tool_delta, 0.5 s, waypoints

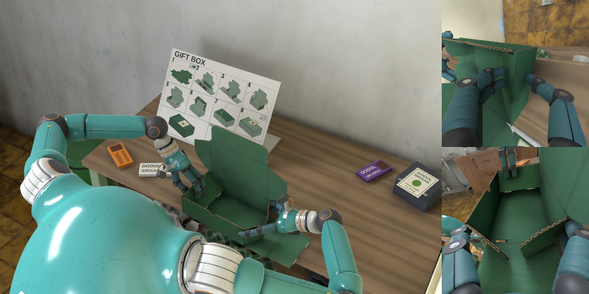R 99 1224 1110, -81 40 42, 50 13 85, 126, tips 0 -81 142, 12 77 144, -12 78 144. L -84 1218 1212, 46 83 -31, -68 56 48, 31, tips 0 25 146, 12 -23 146, -12 -23 146. Base. Camera 2032, 0 65 76, 100 0 0

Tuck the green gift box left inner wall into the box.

R500500502t500505503i500500501m500494503 L499496506476501499486t500497499i500502501m500501500
